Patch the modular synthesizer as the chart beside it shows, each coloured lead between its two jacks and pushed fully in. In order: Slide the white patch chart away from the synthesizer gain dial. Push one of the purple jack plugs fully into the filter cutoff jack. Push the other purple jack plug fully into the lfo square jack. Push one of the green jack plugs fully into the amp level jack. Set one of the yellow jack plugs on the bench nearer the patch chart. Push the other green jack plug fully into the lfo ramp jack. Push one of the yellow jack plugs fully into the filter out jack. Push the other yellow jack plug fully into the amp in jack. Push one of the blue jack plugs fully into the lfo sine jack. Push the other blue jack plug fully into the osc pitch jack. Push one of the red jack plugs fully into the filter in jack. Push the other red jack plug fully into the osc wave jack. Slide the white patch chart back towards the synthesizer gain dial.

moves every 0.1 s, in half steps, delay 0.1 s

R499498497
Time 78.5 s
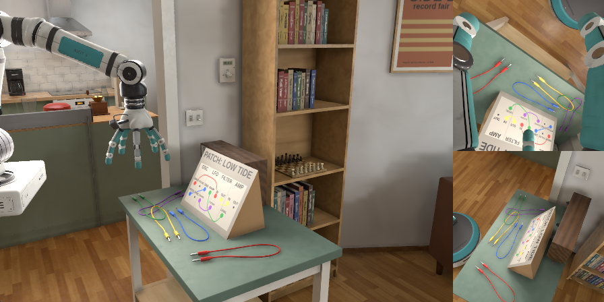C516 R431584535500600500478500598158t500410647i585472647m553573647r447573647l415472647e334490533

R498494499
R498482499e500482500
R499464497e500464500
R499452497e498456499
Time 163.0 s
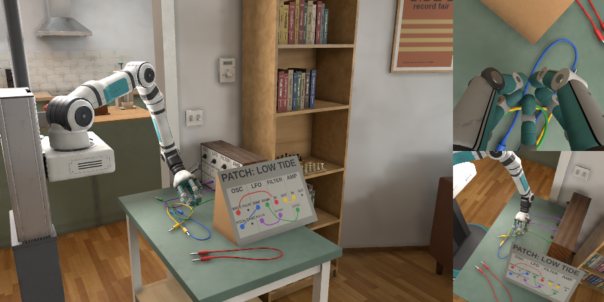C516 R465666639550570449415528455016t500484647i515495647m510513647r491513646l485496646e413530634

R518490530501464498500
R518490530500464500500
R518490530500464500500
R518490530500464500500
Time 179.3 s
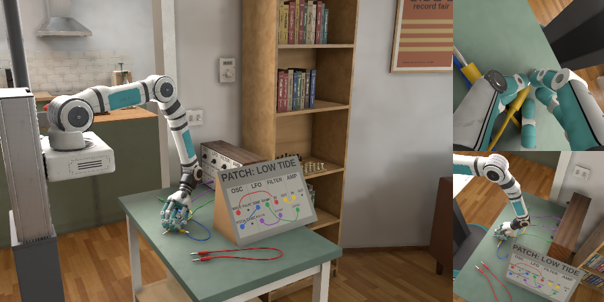C516 R440680608466569436426522563020t500486647i516495647m510513647r486519647l481490646e434543621

R502506501500506500500r506492499l505507501
R502508501500512500500r506491498l505508500
R500506500500512500500t500499500r504492498
R500504500500512500500r502492498l500507500
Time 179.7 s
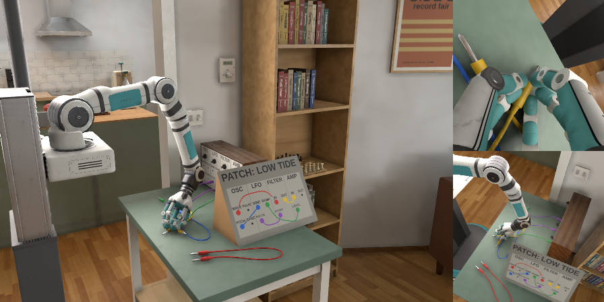C516 R440681609463569438429522567018t500484646i516495647m510513647r492516648l487492647e435544621

R498504499500508500500r500492498
R498504499r500492497l498508500
Rr499492497l497508500
Rr498492496l496508499
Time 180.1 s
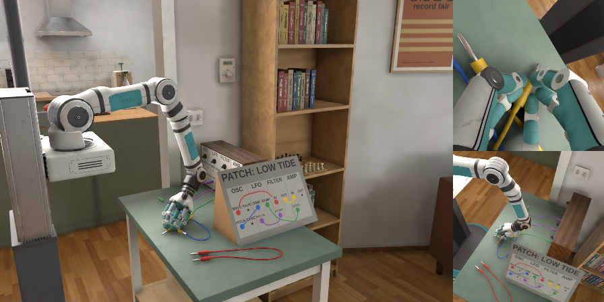C516 R440682610460569440432522570017t500484646i516495647m510513647r494515648l489491647e436545620

Rr497491496l495509499
hold
Rr496491497l494510501
Rr496490497
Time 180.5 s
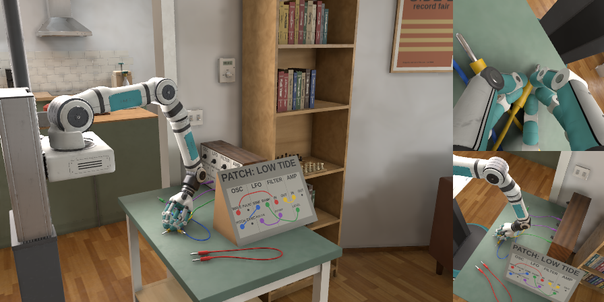C516 R440682610460569440432522570017t500484646i516495647m510513647r493515647l488491645e436545620

Rr495490497l493511501
Rr495489497l493512501
hold
Rr495489497l492513501
Rr494489497
Rr494488497l491514501
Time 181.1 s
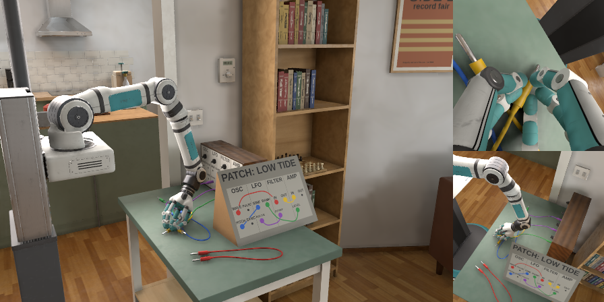C516 R440682610460569440432522570017t500484646i516495647m510513647r493515647l487491646e436545620

Rl491515501
Rr493488496
Rr493487496l491516500
Rl490516500
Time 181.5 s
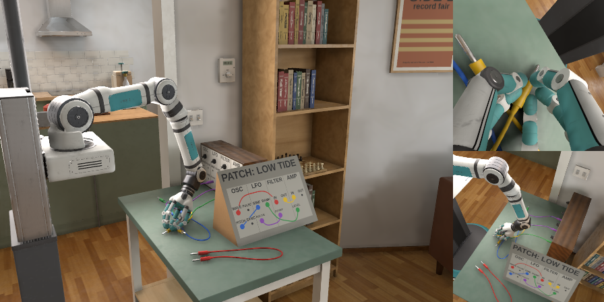C516 R440682610460569440432522570017t500484646i516495647m510513647r492515647l487492646e436545620

Rl490517500
Rr493486496l490518500
hold
R501502498l489519500
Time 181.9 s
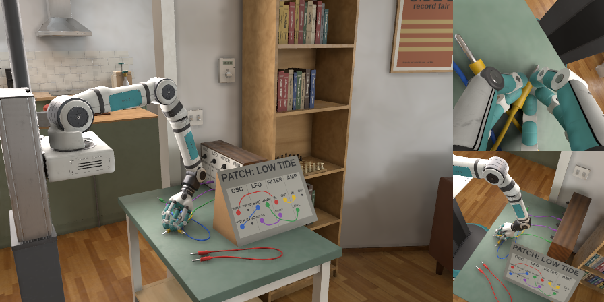C516 R440682610460569440432522570017t500484646i516495647m510513647r492515647l486492646e436545620

R500496500r493485496l489520501
R500488500l489520500
R500482500r494484495l491520500
R500476500r496483494l495520498
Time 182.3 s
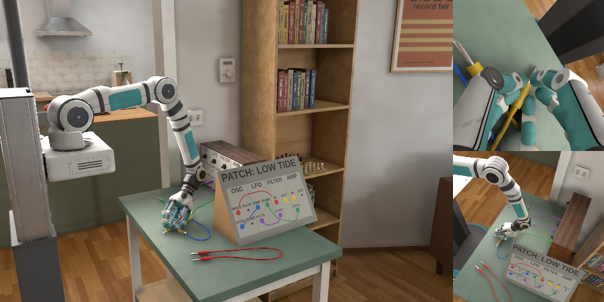C516 R440680609460569440432522570019t500484646i516495647m510513647r488515648l481493649e436543620

R501470498r497483493l501518495
R500476497r497488494l507516493
R500488497r500504502l510493498
Rr500510505l511487500
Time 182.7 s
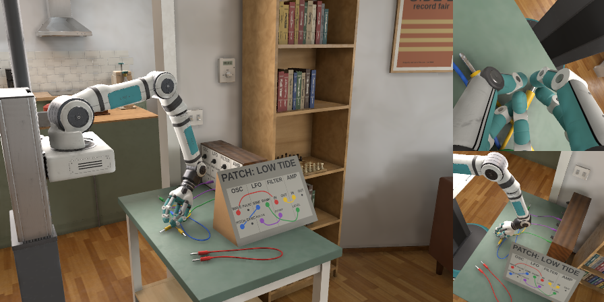C516 R440675610460569440432522570015t500484646i516495647m510513647r486499641l473512647e435539619

Rr499511505l510486500
Rr497509504l508491498
R498496493504498498500t500496500i503499500m502503500r497510503l503495498
R498492486512496494500t500492501i507498500m504506500r497510502l497495499
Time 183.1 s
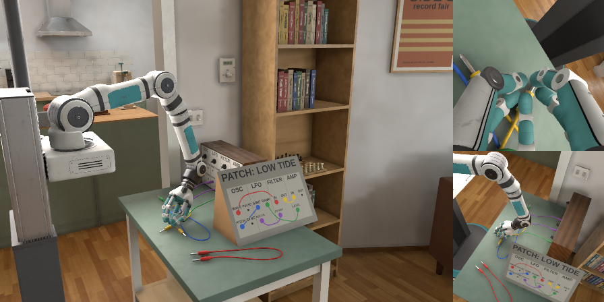C516 R440675610460569440432522570016t500484646i516495647m510514647r488510645l482497647e435537619

R498486479517494490500t500490501i510497500m506508500r496511501l492495500
R499482474521492488500t500492500
R499484477521492488500m503504500
R498486479518494489500
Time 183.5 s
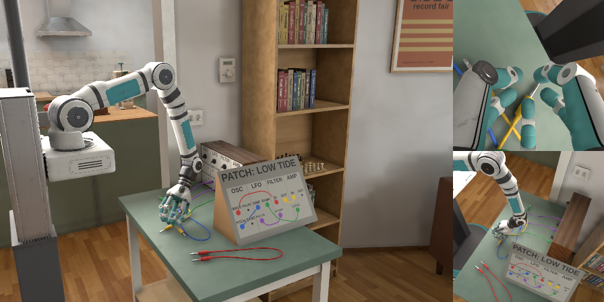C516 R440673606467578447430518570034t500474647i524492647m515520647r485520647l477492647e434528616

R499488482514494491500r500501500
R499490484510494493500
R500494490506496495500
hold
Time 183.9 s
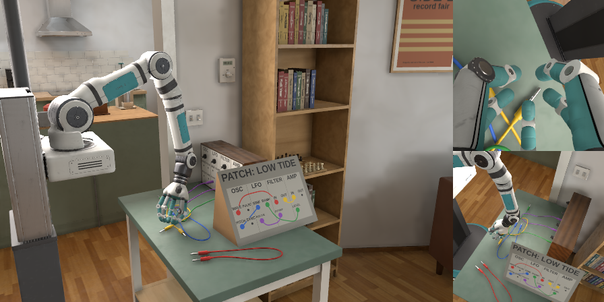C516 R440671603475586455428515568038t500473647i526492647m516522647r484522647l475492647e433520612

hold
hold
hold
hold
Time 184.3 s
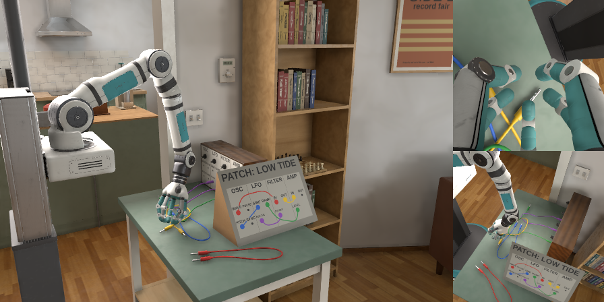C516 R440671603477586456428515568038t500473647i526492647m516522647r484522647l474492647e433519611

R500500497
hold
R500500497
hold
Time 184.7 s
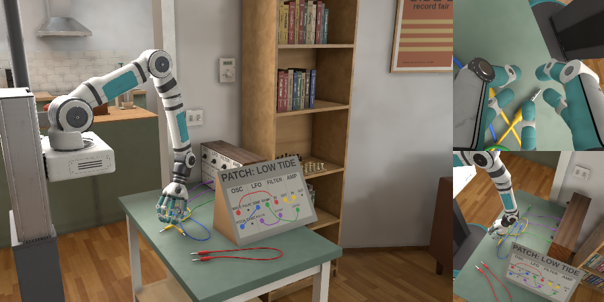C516 R440671602477586456428515568038t500473647i526492647m516522647r484522647l474492647e433519611

hold
hold
hold
R488510516502506501500
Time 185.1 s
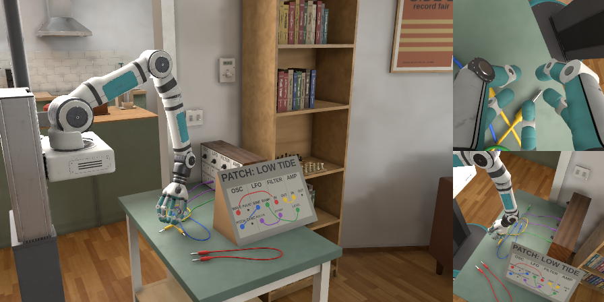C516 R440671602477586456428515568038t500473647i526492647m516522647r484522647l474492647e433519611

R478524533502514501500
R476532537500518500500
R482532529501518498500
R487528518501514498500
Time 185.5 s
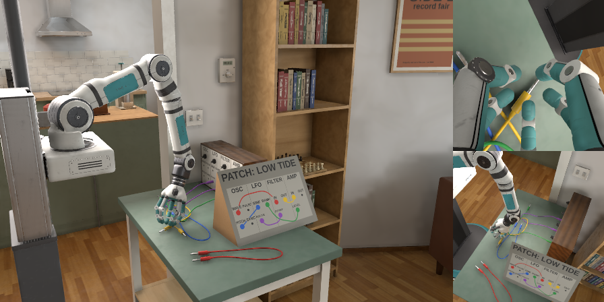C516 R437675608473586458434515574038t500473647i526492647m516522647r484522647l475492647e433524615

R492522507500512500500
R496518502502508501500
R500512500502506501500
hold
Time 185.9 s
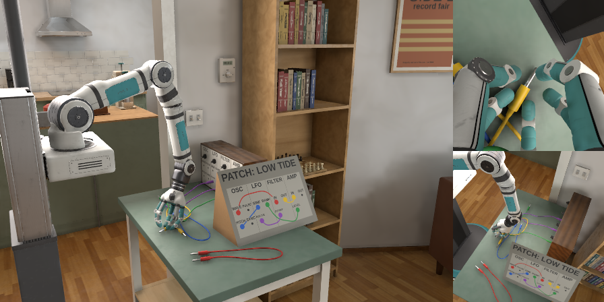C516 R435681611469587461441515580038t500473647i526492647m516522647r485521646l475491646e434529617

hold
R498502496r498501501l497501501
Rr497501501
R498502496500500500500
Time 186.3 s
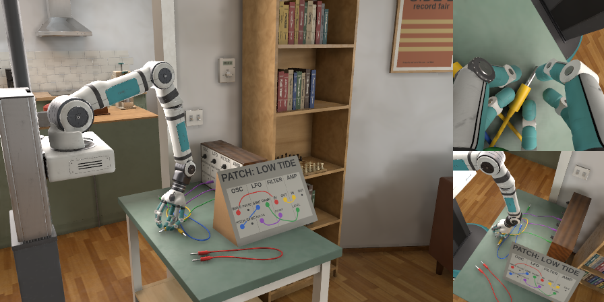C516 R435681612468587461442515580037t500473647i526492647m516522647r486521646l476491646e434529617

Rr503494501l506503501
Rl506504501
hold
Rr499498501l500503501
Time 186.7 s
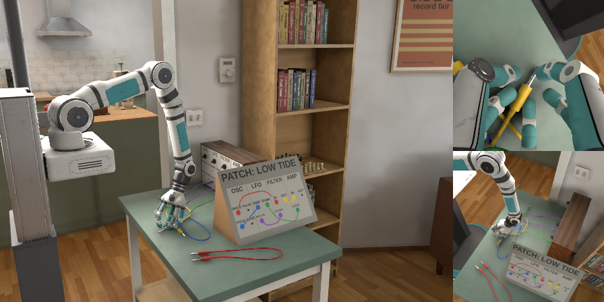C516 R435682612468587461443515580034t500473647i526492647m516522647r488518647l480492647e434529617

Rr497500501l498502501
Rl497502501
hold
Rr497501501
Rl497501501
hold
Rr497502501l496500501
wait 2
R496500495500498500500r497503502l496499502
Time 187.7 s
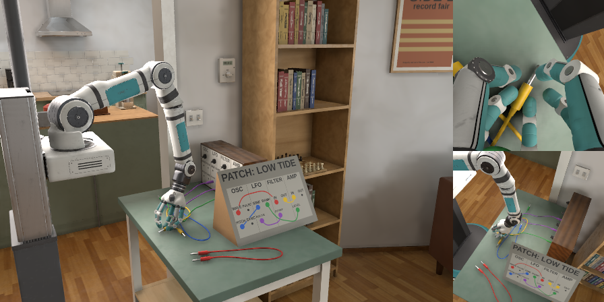C516 R435682611468587461443515580034t500473647i526492647m516522647r489518647l480492647e434529617

R496498492500494500500
R494496488500490500500
R492496484500488500500
R490496483500488500500r499500501l500501501
